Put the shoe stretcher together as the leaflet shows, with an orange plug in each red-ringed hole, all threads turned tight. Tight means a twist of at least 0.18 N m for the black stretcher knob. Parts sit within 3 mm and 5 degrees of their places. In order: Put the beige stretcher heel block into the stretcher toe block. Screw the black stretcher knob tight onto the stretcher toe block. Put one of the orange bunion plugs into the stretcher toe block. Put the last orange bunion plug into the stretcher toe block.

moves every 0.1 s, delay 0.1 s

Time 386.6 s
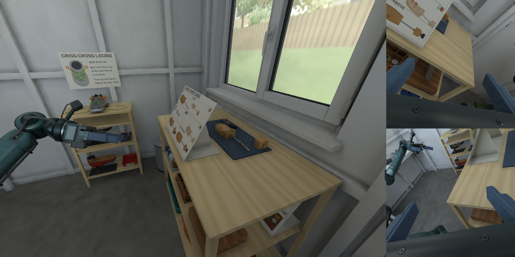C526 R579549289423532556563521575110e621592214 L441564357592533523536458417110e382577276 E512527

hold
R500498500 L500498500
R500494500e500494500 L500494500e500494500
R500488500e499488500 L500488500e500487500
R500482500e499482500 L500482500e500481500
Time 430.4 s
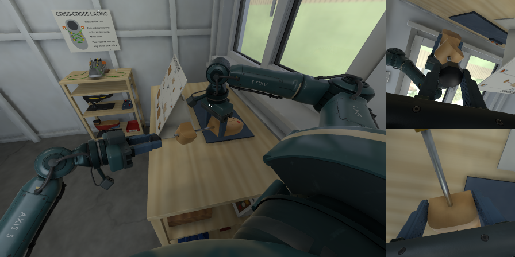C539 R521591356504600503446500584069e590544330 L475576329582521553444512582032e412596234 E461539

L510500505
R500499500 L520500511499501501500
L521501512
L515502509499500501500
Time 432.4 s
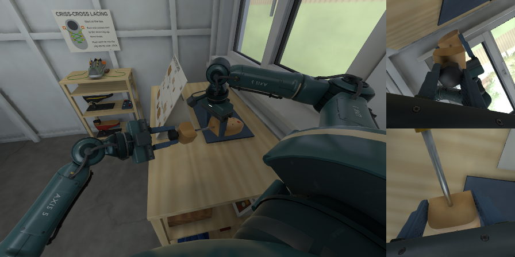C539 R522591356505600503446500584069e590544330 L487577336582523552479427565032e417593243 E461539

L501500501551514532500
L501500501551514531500
L501500500551514531500
L500499500551514532500
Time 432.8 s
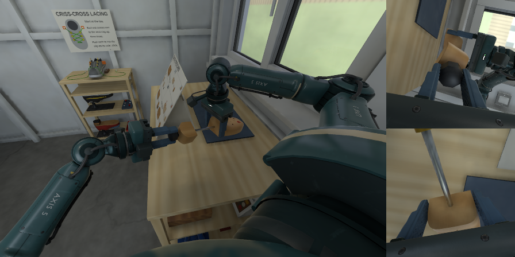C539 R522591356505600503446500584069e590544330 L487577336582523552527404499032e416593243 E461539

L500499500551514532500
L501499500551514532500
L501500500551514531500
L501500500551514531500
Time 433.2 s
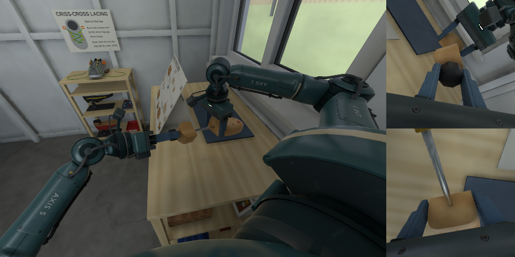C539 R522591356505600503446500584069e590544330 L487577336582523553556450434032e415592243 E461539

L500500500551514531500
L500499499551514532500
L500499499551514532500
L500499499550514531500
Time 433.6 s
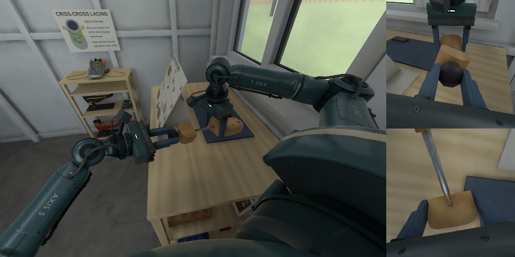C539 R521591356505600503446500584069e590544330 L487577336582523553545532417032e414591243 E461539

L500500500550514531500
L499499499550514531500e502502500
L499499499551515532500
L498499498551515532500
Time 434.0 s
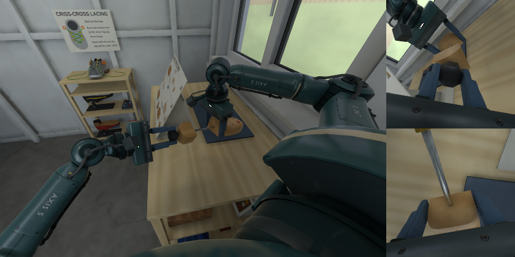C539 R521591356505600503446500584069e590544330 L487577336582523553496594467032e414591242 E461539

L498499498547513529500
L498499498531509519500
hold
hold
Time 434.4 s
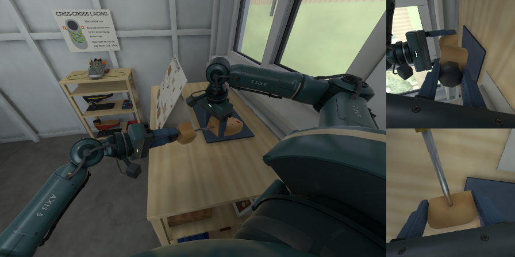C539 R521591356504600503446500584069e590544330 L486577336582522553463591520032e414591242 E461539

L499500499
L499500499500500500516
hold
hold
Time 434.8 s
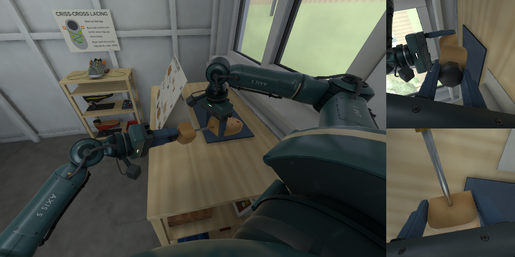C539 R521591356504600503446500584069e590544330 L486577336582522553461590522037e414591242 E461539

hold
L500500500497500498500
L501500500481495488500
L502500501463490476500
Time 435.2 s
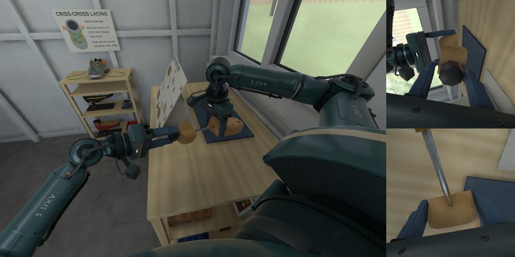C539 R521591356505600503446500584069e590544330 L486577336582522552464591518048e414591242 E461539

L502500501453487470500
L501500501451487469500
L500500500451487469500e503502500
L500500499451487469500
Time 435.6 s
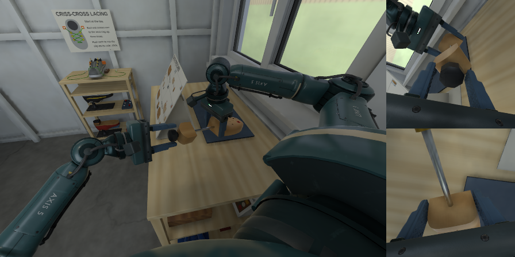C539 R521591356505600503446500584069e590544330 L487577336582522552506588453048e414591243 E461539

L500500500452487469500
L500500500452487469500
L500500500451487469500
L500500500451487470500e502502500
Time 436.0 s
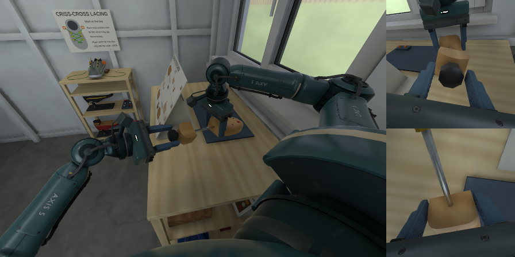C539 R521591356505600503446500584069e590544330 L487577336582522552546527416048e415592242 E461539

L500500500451487470500
L500500500451486469500
L500499500452486469500
L500500499451487469500
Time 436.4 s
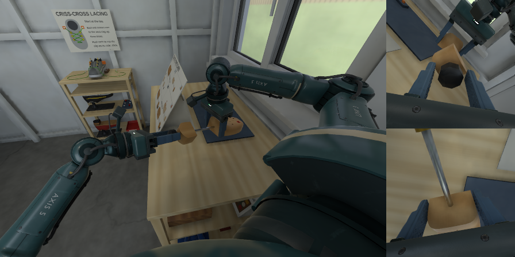C539 R521591356505600503446500584069e590544330 L487577336582522553556448435048e415592243 E461539

L500500499451487469500
L500500500451487469500
L500499500451487469500e504503500
L500499500451487469500
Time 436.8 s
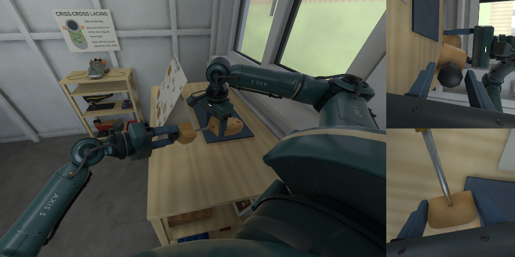C539 R521591356505600503446500584069e590544330 L487577336582522552527404498048e415592242 E461539

L500500500451487469500
L500501500451487469500
L500500500451486469500
L500500499451487470500
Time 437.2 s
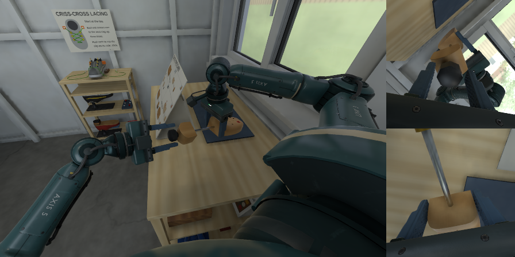C539 R521591356505600503446500584069e590544330 L487577336582522552480424563048e417593242 E461539

L500500499451487469500e504503500
L500500500451487469500
L500499500451487469500
L500499500455488471500
